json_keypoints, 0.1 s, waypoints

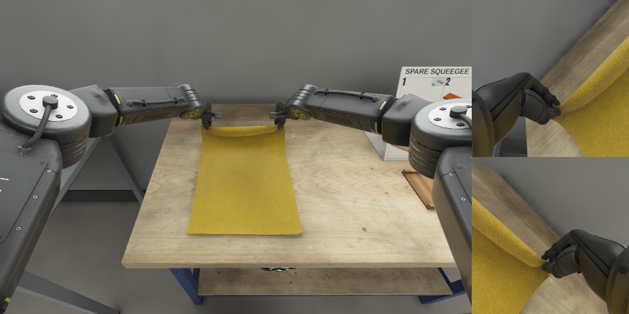R 732 -151 968, 15 2 -99, 98 12 15, 1, tips 12 29 105, 20 42 106, 5 42 106, -9 36 47, -18 35 43. L 732 97 968, 15 -2 -99, -98 12 -15, 0, tips 13 -25 104, 20 -37 104, 5 -36 104, -9 -36 47, -18 -35 43. Base. Head 0 46. Camera 136 0 1419, 70 0 -72, 0 -100 0
{"right": {"points": [713.5, -153.8, 1087.0, 721.6, -152.2, 966.9, 741.9, -149.7, 970.1], "thumb": [11.6, 28.9, 104.5], "index": [20.3, 42.2, 105.6], "middle": [4.9, 42.2, 105.6], "ring": [-8.9, 35.9, 47.0], "little": [-18.3, 35.1, 42.9]}, "left": {"points": [714.1, 99.0, 1087.1, 721.9, 98.1, 966.9, 741.6, 95.7, 969.9], "thumb": [13.3, -24.7, 103.9], "index": [19.6, -37.3, 103.9], "middle": [4.9, -36.2, 104.2], "ring": [-8.9, -35.9, 46.9], "little": [-18.3, -34.8, 42.7]}, "base": [0.0, 0.0, 0.000], "head": [-0.001, 0.798]}

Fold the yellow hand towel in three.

{"right": {"points": [664.3, -151.6, 1086.4, 648.8, -153.1, 966.9, 668.7, -150.7, 966.0], "thumb": [16.8, 62.3, 87.6], "index": [14.9, 25.2, 97.1], "middle": [3.9, 27.5, 96.0], "ring": [-8.6, 35.7, 47.1], "little": [-17.8, 34.2, 43.5]}, "left": {"points": [663.5, 97.4, 1085.8, 648.5, 99.3, 966.3, 668.3, 97.0, 965.5], "thumb": [16.6, -56.4, 89.0], "index": [13.6, -23.8, 96.4], "middle": [3.0, -24.1, 95.8], "ring": [-8.6, -35.7, 47.1], "little": [-17.7, -34.0, 43.2]}, "base": [0.4, 0.0, 0.000], "head": [-0.015, 0.796]}
